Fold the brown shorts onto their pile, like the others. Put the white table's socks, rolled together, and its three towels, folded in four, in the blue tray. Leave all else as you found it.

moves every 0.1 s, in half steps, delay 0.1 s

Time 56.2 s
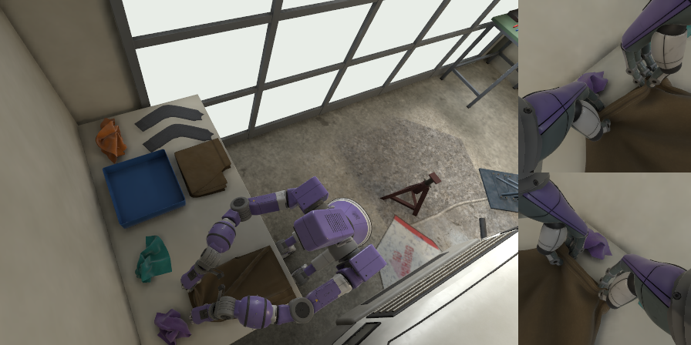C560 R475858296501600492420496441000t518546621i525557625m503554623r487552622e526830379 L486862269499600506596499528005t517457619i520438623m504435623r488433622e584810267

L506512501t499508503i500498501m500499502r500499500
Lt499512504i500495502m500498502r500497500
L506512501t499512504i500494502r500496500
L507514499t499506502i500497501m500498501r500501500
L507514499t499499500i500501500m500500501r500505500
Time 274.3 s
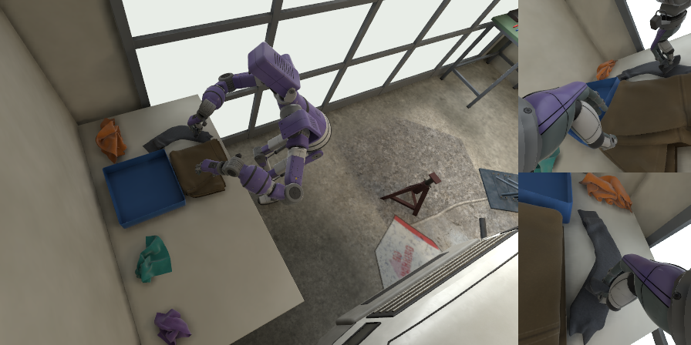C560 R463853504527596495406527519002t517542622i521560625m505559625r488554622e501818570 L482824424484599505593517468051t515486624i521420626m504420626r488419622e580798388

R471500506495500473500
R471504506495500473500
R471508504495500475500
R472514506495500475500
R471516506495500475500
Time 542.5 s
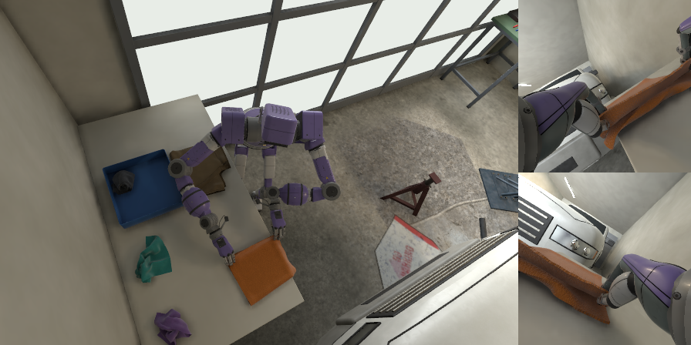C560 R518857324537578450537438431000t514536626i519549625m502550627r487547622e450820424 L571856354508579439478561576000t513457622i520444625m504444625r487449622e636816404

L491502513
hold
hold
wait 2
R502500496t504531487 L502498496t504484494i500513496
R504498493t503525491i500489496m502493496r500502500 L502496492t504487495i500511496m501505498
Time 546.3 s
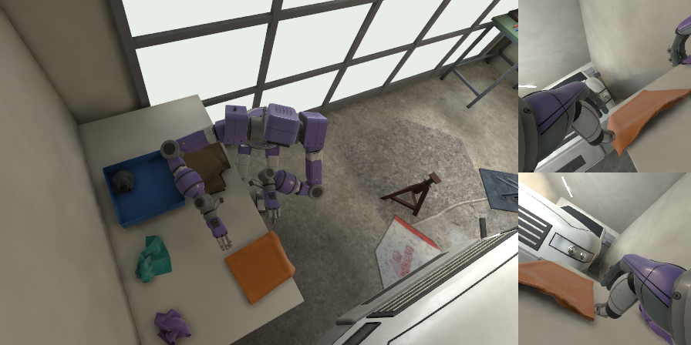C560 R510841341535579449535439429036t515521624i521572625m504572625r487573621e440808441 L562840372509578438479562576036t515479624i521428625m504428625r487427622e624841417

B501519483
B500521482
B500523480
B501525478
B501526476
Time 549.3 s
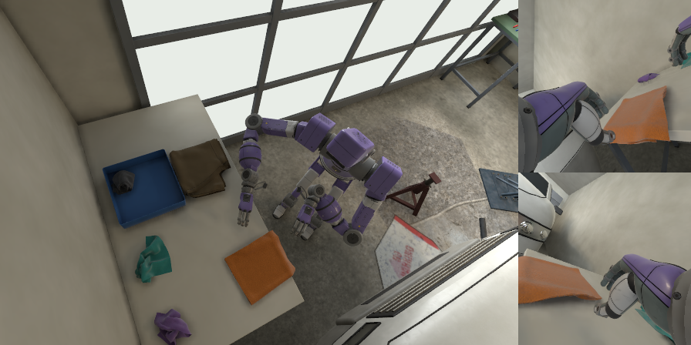C560 R534841369494579438481438423036t515521624i521572625m504572625r487573621e544808490 L593840359468578447532562572036t515479624i521428625m504428625r487427622e669841353

B502536467
B501535468
B501534470
B501532472
B501531473
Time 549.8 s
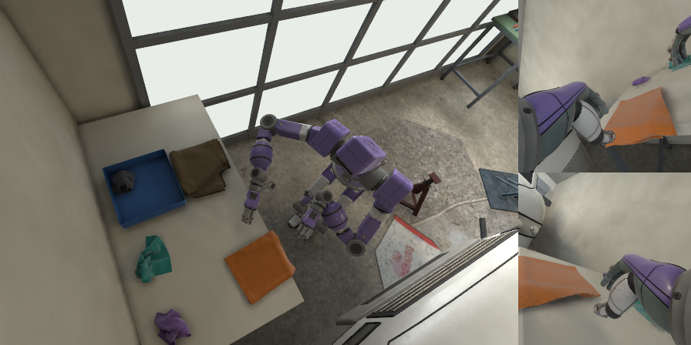C560 R538841371488579439474438426036t515521624i521572625m504572625r487573621e560808491 L597840355462578450539562568036t515479624i521428625m504428625r487427622e671841343

B501529474
B501527476
B501526477
B501524479
B501522480
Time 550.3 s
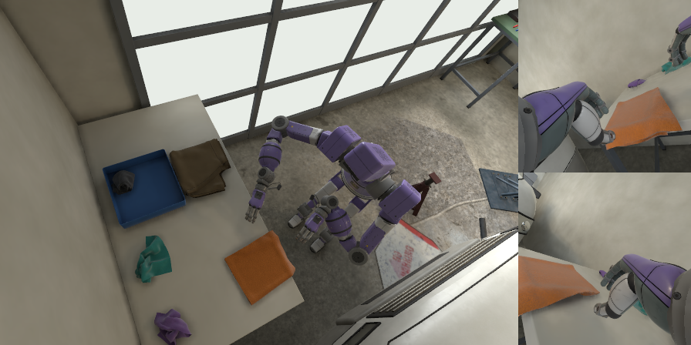C560 R543841373482579441467439428036t515521624i521572625m504572625r487573621e576808490 L599840351458578454545562564036t515479624i521428625m504428625r487427622e673841332

B501519482
B500517485
B500515487
B500513488
B501511490
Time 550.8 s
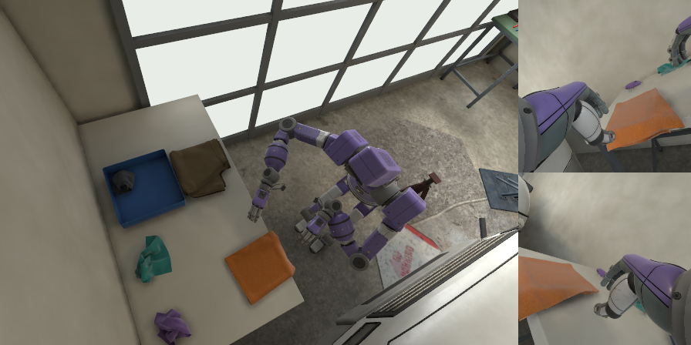C560 R546841374479579442463439430036t515521624i521572625m504572625r487573621e586808489 L601840349455578457549562562036t515479624i521428625m504428625r487427622e673841325

B500509492
B500507494
B500504496
hold
hold
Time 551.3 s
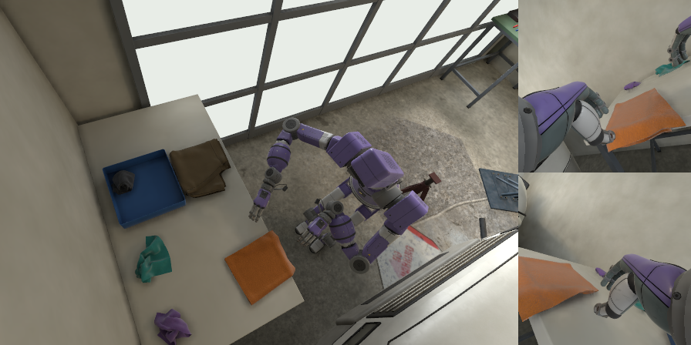C560 R547841374477579442461439431036t515521624i521572625m504572625r487573621e590808488 L602840348454578458550562561036t515479624i521428625m504428625r487427622e673841322

hold
hold
hold
R521502495499504502500i500501500m500501500r500501500 L504500491499504502500t500501500i500499500m500499500r500499500
R543502490496510504500t500499500i500502500m500502500r500502500 L510502480496508504500t500502500i500498500m500498500r500498500e537504480
R564504487494514508500 L515502470492510507500e560508474
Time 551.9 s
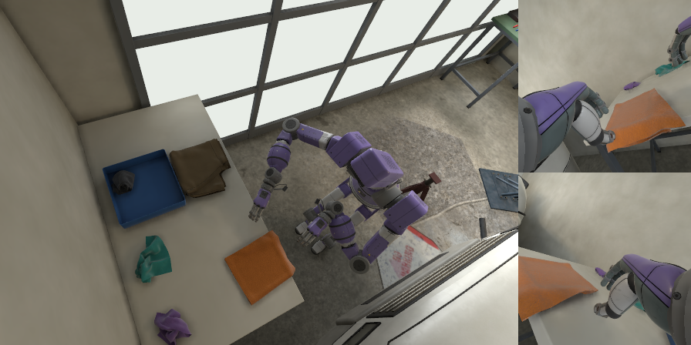C560 R548841374477578442461438432036t515521624i521572625m504573625r487573621e591809488 L601840348454578458550562560036t515479624i521428625m504427625r487427622e674841321

R576502486492518512500t500498500i500502500m500502500r500502500 L518502464491514509500t500502500i500498500m500498500r500498500e573504469
R580502486492522512500 L518502464490516511500
R583504485492522512500t500497500i500502500m500502500r500502500 L519506462490516511500t500502500i500498500m500498500r500498500
R580504484491522513500 L519506462490516511500
R582506483489524513500t500498500i500502500m500502500r500502500 L518506460489518513500t500503500i500498500m500498500r500498500
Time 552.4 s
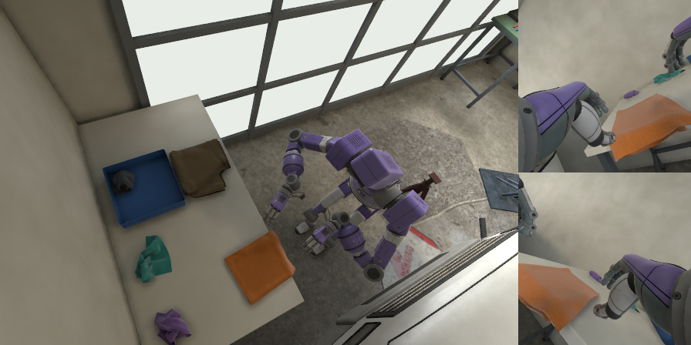C560 R566841370461572443456431443042t515519624i521575625m504575625r487576621e606831486 L605840339443571458552571548041t515481624i521425625m504425625r487424622e691840312

R580506484489526513500 L519506462489518513500
R577508484490526515500t501498500i500502500m500502500r500502500e624576448 L518508464489520513500t500502500i500498500m500498500r500498500
R567508486489528517500i500502500m500502500r500502500e630560448 L515510470488520514500t500502500i500498500m500498500r500498500
R555508487488528516500t500497500i500502500m500502500r500502500 L513510473487520513500t500502500i500498500m500498500r500497500
R543510490488528514500i500502500m500502500r500502500 L510512480487520513500t500502500i500498500m500498500
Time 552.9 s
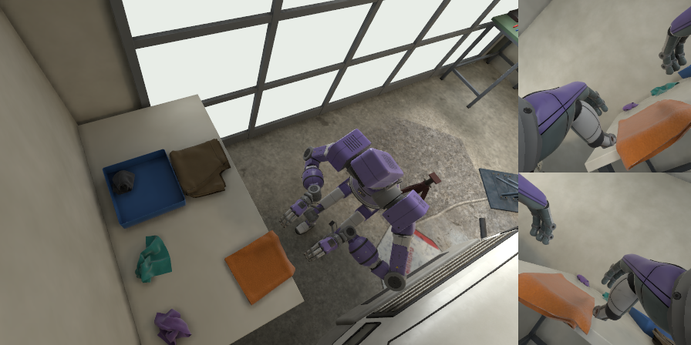C560 R587842367437559449454419463048t515516624i521578625m504579625r487579621e643855471 L610842329427558463549582530048t515485624i521422625m504421625r487421622e712828300

R528510494489526517500t500497500i500502500m500502500r500502500 L507512486488520514500t500502500i500498500m500498500r500498500
R515514496488518521500i500502500m500502500r500502500 L504518493488514519500t501502500i500498500m500498500e515492496
R505520498485508526500t500498500i500502500m500502500r500502500 L504522497488506525500t501502500i500498500m500498500r500498500
R500528500484502528500t500498500i500502500m500502500r500502500 L502528501488500530500t500502500i500498500m500498500
R500534500483498530500t500498500i500502500m500502500r500502500 L501534503487500531500t500502500i500498500m500498500r500498500
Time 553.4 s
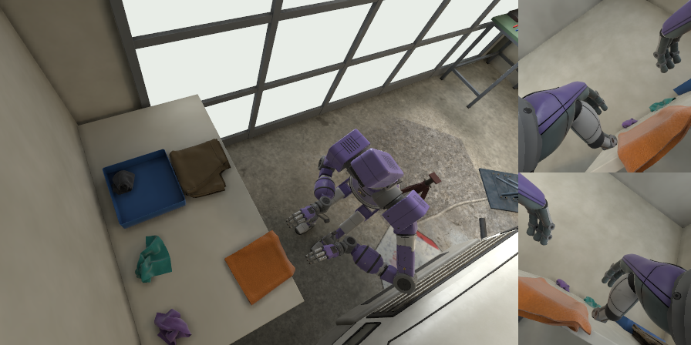C560 R592845366422543455463410479054t515512624i521581625m504581625r487582621e654857466 L611845327416542467539591516053t515487624i521419625m504419625r487418622e716826300

R500540500483498530500t500498500i500502500r500502500 L499542502489500532500t500502500i500498500r500498500
R500546500483500530500t500498500i500502500m500502500r500502500 L500548500489500532500t500503500i500498500m500498500r500498500
R500550500484500528500t500498500i500502500m500502500r500502500 L500552500488500530500i500498500r500498500
R500556500483500530500t500498500i500502500m500502500r500502500 L500556500488500530500t500502500i500498500m500498500r500498500
R500560500483500530500t500498500i500502500m500502500r500502500 L500558500489498530500t500502500m500498500r500498500
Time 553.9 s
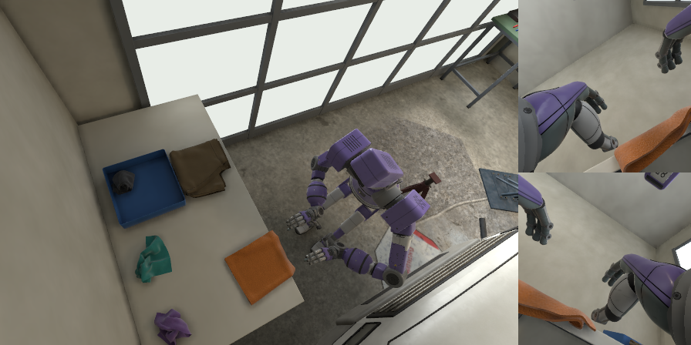C560 R592855366414514450488401493060t515510624i521584625m504584625r487585621e643858465 L611855327408513464512599505060t515491624i521416625m504416625r487415622e711837307

R498558499483500525500t500498500 L500556500490498529500i500498500
R498546499488500519500 L500546500491500522500
R498532499493500514500 L498534499493500514500
R500516500496500507500 L498516499496500507500
hold
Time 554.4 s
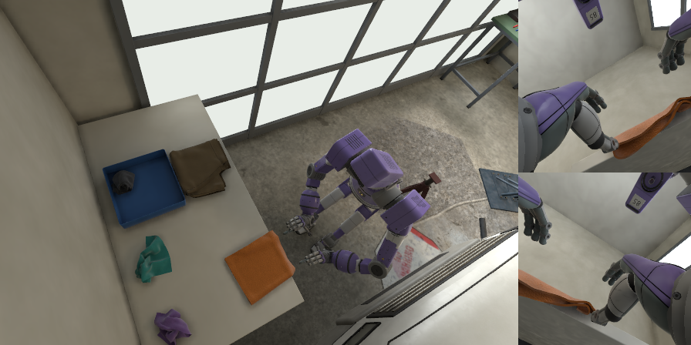C560 R592867366414489450510401506064t515507624i521586625m504586625r487586621e637860453 L611867327407489464489599496063t515492624i521414625m504414625r487414622e700847319

L500500500
hold
R499500497 Lt500501500m500499500r500499500
R498500490 L499502493
R498500481500498500500i500501500m500501500r500501500 L496502485
R496500471500496500500 L494504477500502500500
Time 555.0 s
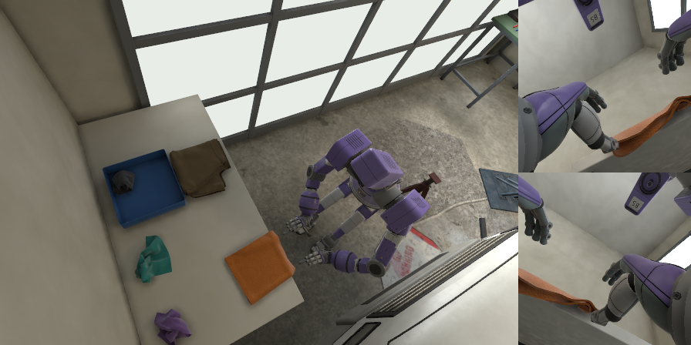C560 R591867365414488450511401506064t515507624i521586625m504586625r487586621e637860451 L611868327407488464488599496064t515493625i521414625m504413625r487413622e700847319

R492500467499496502500 L491504473499504502500t500501500i500499500m500499500r500499500
R489500463499496502500e476496463 L489504472
R488500465499496502500t500499500e468494466 L485504472500504500500t500501500i500498500m500499500r500499500
R482500469500496500500e472494471 L478502473500504500500t500501500
R478500473500496500500 L474502476
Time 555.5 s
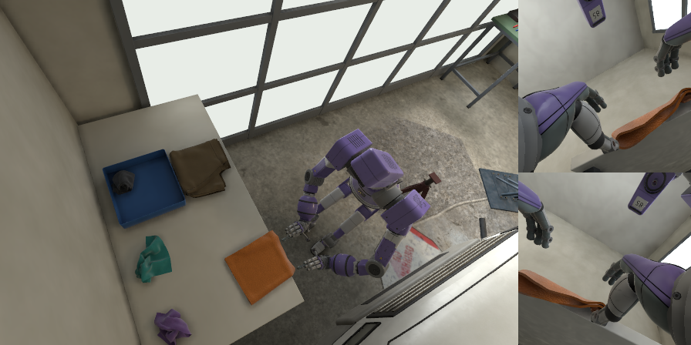C560 R590867356416486447512401507065t515507624i521587625m504587625r487587621e633859443 L608868320407487467487599496066t515494625i522412625m504412625r487412622e697846319

R478498478 L469500480
R477498484501500498500 L466500483500500500500
R476498486 L464498487
R476498486501500498500 L465500489
R477496484501500498500 L463498489
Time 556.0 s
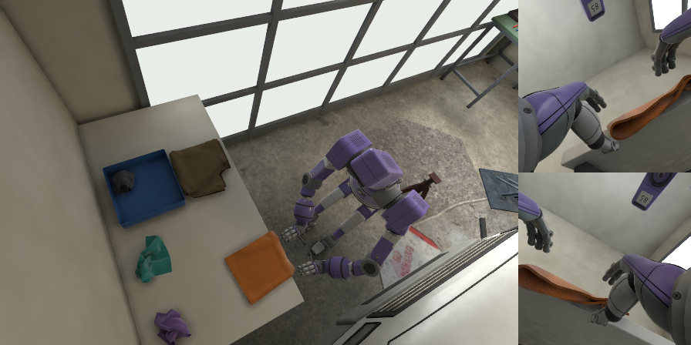C560 R584867351417486446511401507065t515506624i521587625m504587625r487587621e629858437 L600869315406486468487599495067t515494625i522411625m504412625r487412622e690846320

R478494485t500503500i500497500m500497500r500497500 L467498490t500498500i499504500m500503500r500502500
R487494491501500498500t500504500i500498500m500499500 L484496496t500497500m500501500r500503500
R494492495t501511500i500494500m500497500r500494500 L501492503499500497500t501489500i500507501m500503500r500506500
R500492500501500498500t500503500m500496500 L512490504t500497500i500504500m500504500r500504500
R500492500t500502500i500498500m500498500r500495500 L513490504501500498500t500496500i500505500m500505500r500505500
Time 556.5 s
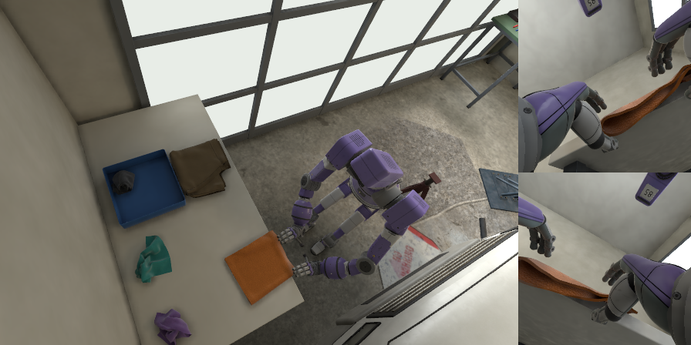C560 R579866348417488445510401507058t515512624i521584625m504585625r487584621e627857435 L594867314406487468487599495060t515490625i521416625m504414625r487415622e686846321

R500492500t500510499i500493500m500495500r500496500 L508490502t499497500i500504500m500505500r500505500
R500492500t500504500i500495500m500495500r500496500 L504490502i500505500m500505500r500505500e505490485
R500494500t500503500i500495500m500495500r500496500 L502492501t500496500i500505500m500505500r500505500e502490487
R499494502501500498500t500502500i500496500m500495500r500495500 L500492500501500498500t500496500i500505500m500505500r500505500e504494491
R499494502m500495500 L500494500t500496500i500505500m500505500r500506500
